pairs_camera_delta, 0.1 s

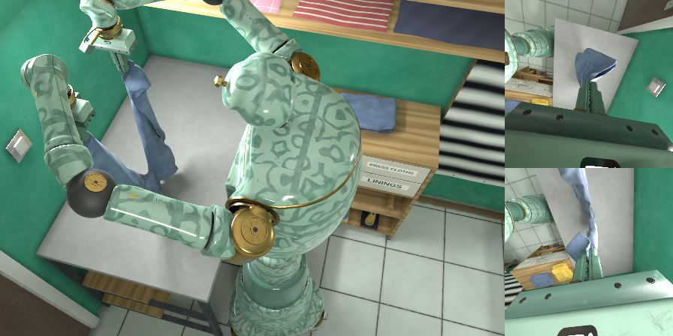R -363 -284 1162, 1 54 84, -96 -22 15, 3. L -428 -82 1041, 3 54 84, -96 -22 17, 3. Base. Camera 1501, -2 -54 -84

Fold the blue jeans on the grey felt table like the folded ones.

R: position x=+0 y=-10 z=-16 rotation rx=+0.0 ry=+0.0 rz=+0.1 grip=-3 | L: position x=-1 y=-10 z=-17 rotation rx=+0.0 ry=-0.1 rz=+0.0 grip=-3 | base forward=+0 left=+0 turn_left=+0.0
